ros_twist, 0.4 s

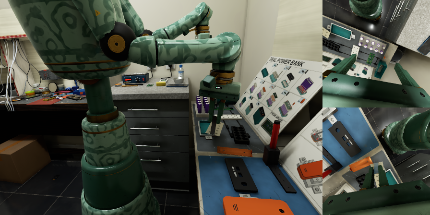R 413 -150 114, -9 2 -100, -89 45 9, 13. L 456 241 268, 0 0 -100, 0 100 0, 110. Base. Camera 250 -648 338, -1 94 -33, 100 -1 -6

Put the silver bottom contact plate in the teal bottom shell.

right_twist: {linear: {x: 0.022, y: 0.179, z: -0.022}, angular: {x: -0.04, y: 0.06, z: 0.63}}
right_gripper: {position: 0.007}
left_twist: {linear: {x: 0.000, y: 0.000, z: 0.000}, angular: {x: 0.00, y: 0.00, z: 0.00}}
left_gripper: {position: 0.110}
cmd_vel: {linear: {x: 0.000, y: 0.000}, angular: {z: 0.000}}
